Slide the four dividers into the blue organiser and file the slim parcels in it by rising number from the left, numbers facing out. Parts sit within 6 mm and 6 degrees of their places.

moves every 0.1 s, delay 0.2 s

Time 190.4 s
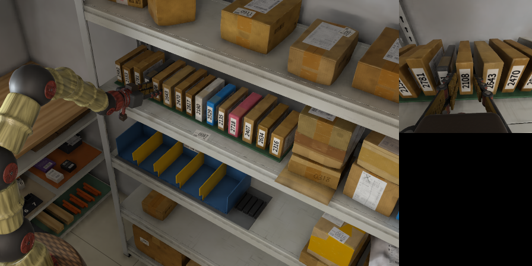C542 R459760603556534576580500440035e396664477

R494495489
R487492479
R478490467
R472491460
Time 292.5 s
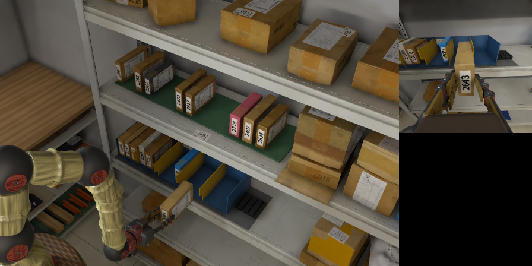C542 R470848516553535577582500443041e430719460

R499497500
R500499501
R504500509e504504509
R508500517502500500500e508505517
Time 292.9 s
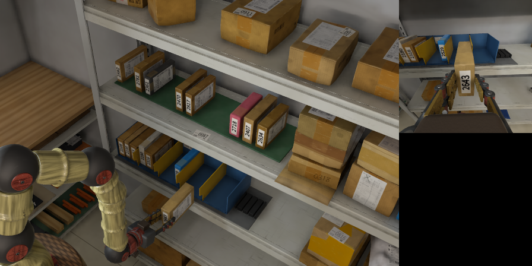C542 R470848516554536577582499443041e430719460

R514500523e513505522
R517501524e512504520
R521500525e510504517
R521500525
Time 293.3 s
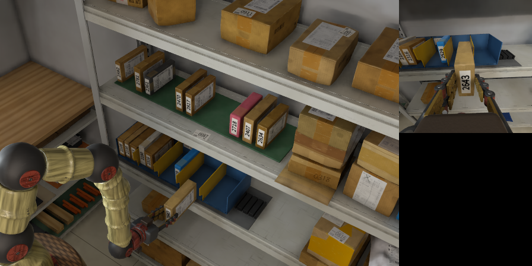C542 R474849523554535577582500443041e434721467

R522500526
R522500526
R522501526
R522501525
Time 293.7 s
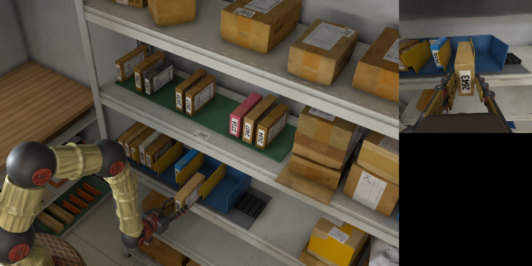C542 R485851536553535577582500443041e436723472

R518502522
R513503516499500500510
R505503508499500500505
hold
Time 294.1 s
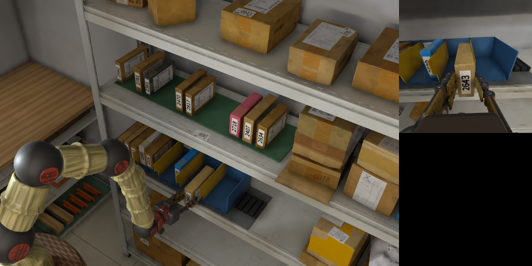C542 R493852546554534577582500443041e438727475

hold
R500498499
hold
hold
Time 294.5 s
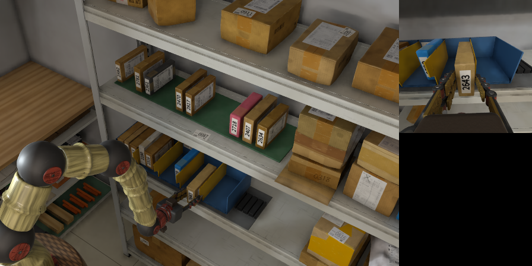C542 R494853547554534577582500443051e438727476

hold
hold
hold
R499498498
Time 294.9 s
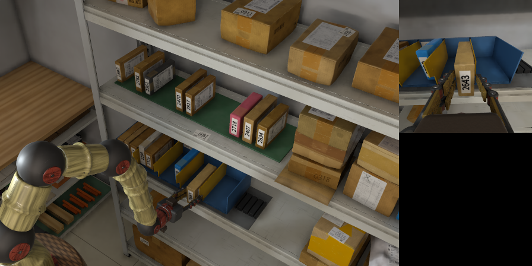C542 R494853547554535577582500443046e438727476

R494498492
R489498485
R486499483
R486499487
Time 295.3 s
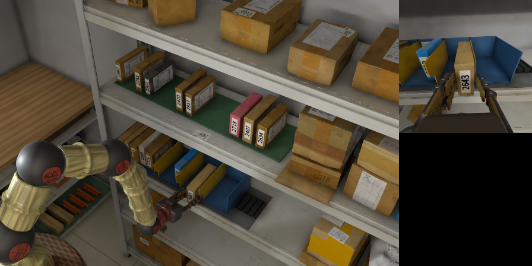C542 R492852545554535577582500443046e438726475

R491498493
hold
hold
R499499499500500500460
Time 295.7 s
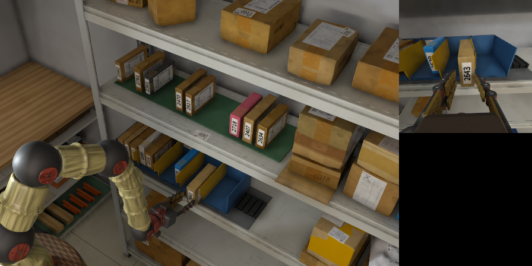C542 R488852540554535577582500443046e437725474

R499498499500500500460
R499498499500500500460
hold
R499499499500500500460
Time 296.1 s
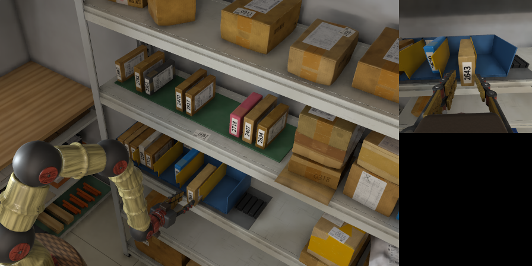C542 R488852540554535577582500443046e437725474

R500499499500500500461
hold
hold
R499498499
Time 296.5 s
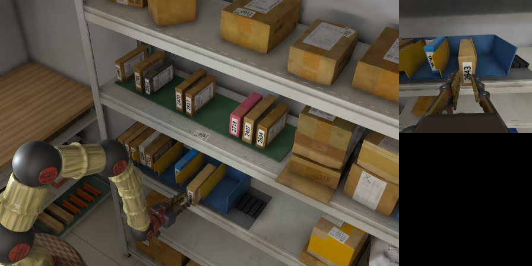C542 R488853540554535577582500443018e437725474

hold
hold
hold
hold
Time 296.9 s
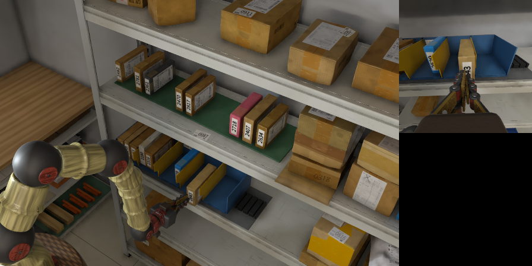C542 R488853540554535577582500443000e437725474

hold
R498497499
R498497498
hold
hold
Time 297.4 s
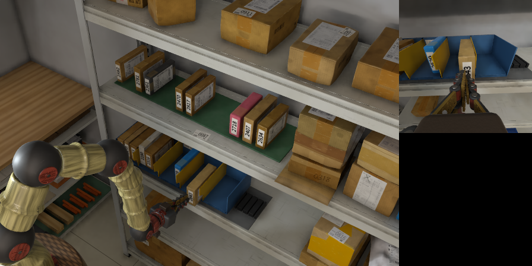C542 R487852540554535577582500443000e436725474

hold
R504499505
R508499510500499500500
R512499516
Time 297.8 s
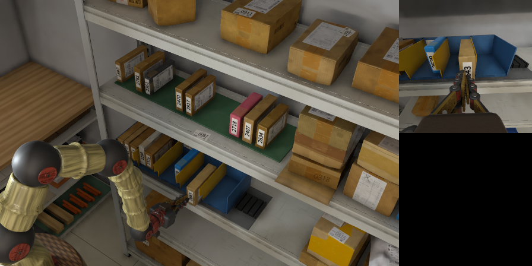C542 R488852541554535577582500443000e437725474

R514499518
R515498521
R514498519
R511497515
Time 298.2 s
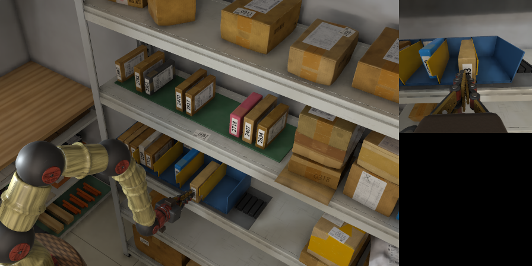C542 R494853550553535577583500444000e438727477

R507498510
R504497505
R500497499
R493496489
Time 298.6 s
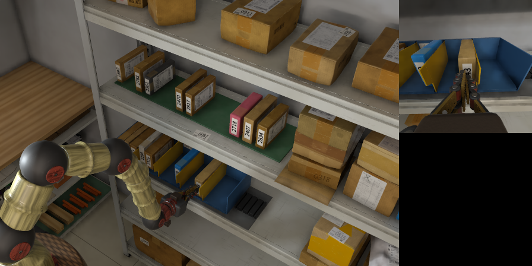C542 R497853554553535577583500444000e438728478

R486492480500500500540
R480482475
R477471477
R479459489
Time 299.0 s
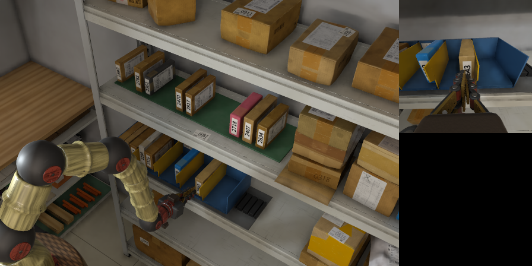C542 R491848546553535577583500444000e437723476

R482450503
R485446511501501500500
R485446513
R486445512
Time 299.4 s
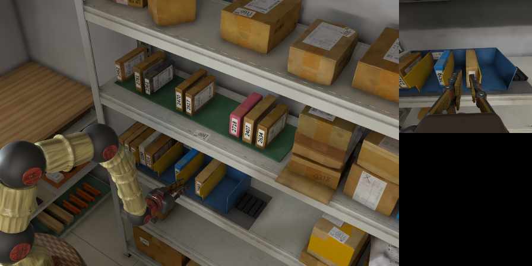C542 R484831546553535577582500443026e429705473

R486444511
R485445510
R486445511
R486445511501501500500
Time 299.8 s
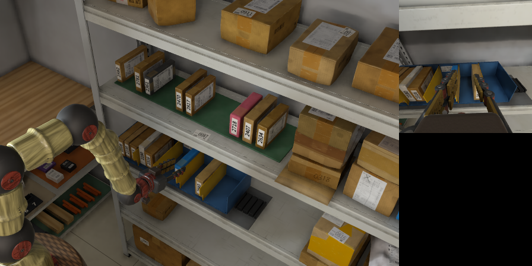C542 R478809551554535577582500443040e418686469

R486445511
R486445511
R486445511
R486445511
